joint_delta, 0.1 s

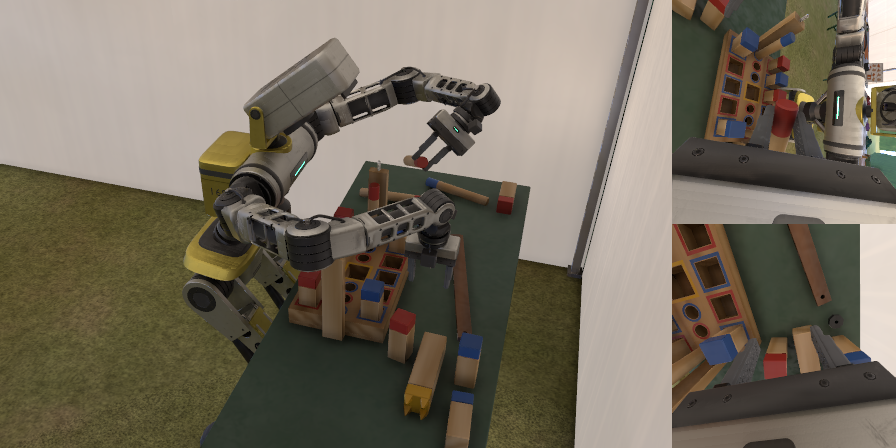R joints 111 39 -105 92 -69 83 -39, 476 -158 177, -1 12 -99, 100 -1 -1, 69. L joints 110 32 -93 73 -22 99 -28, 399 70 341, -57 -57 -60, -76 8 65, 27. Torso joints 277. Base. Camera 641 -1367 1162, -25 78 -57, 95 30 0

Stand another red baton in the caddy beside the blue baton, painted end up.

R474478483366478523389500 L478474561534559438450489 B500500500
